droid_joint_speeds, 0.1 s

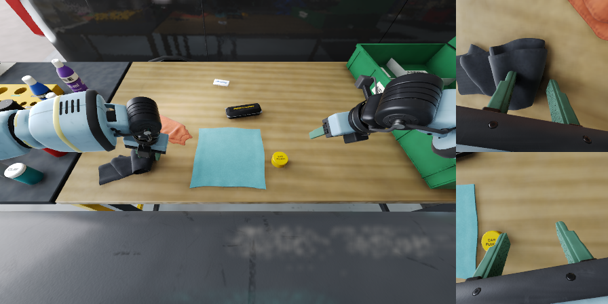R joints 114 69 -97 129 -114 70 54, 468 -287 140, 42 7 -91, 18 -98 1, 65. L joints 101 45 -97 112 -114 96 68, 452 271 37, 5 34 -94, 0 -94 -34, 44. Torso joints 440. Base. Head 0 58. Camera 164 0 517, 53 0 -85, 0 -100 0

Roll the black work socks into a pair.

[0.00, -0.01, 0.00, 0.00, 0.00, 0.00, 0.01, 0.41, -0.04, 0.01, -0.02, -0.04, -0.04, -0.05, -0.03, 0.60, 0.000, 0.000, 0.000, 0.00, 0.00, 0.00]
